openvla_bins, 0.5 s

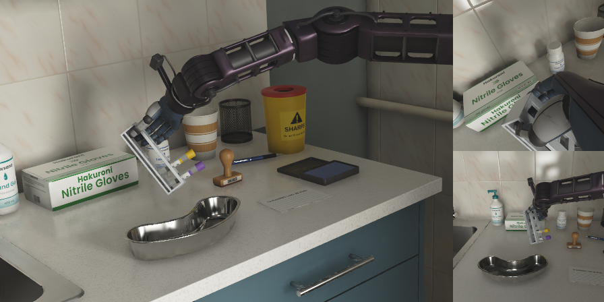R -178 -33 1478, -75 66 6, 5 -3 100, 16, tips 14 25 102, 18 57 104, 4 51 102, -11 55 101, -23 65 92. Camera 534, -6 -95 -29

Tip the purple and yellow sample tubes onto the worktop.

122 123 144 102 155 187 4 127 127 129 128 128 128 128 128 128 128 128 128 128 128 128
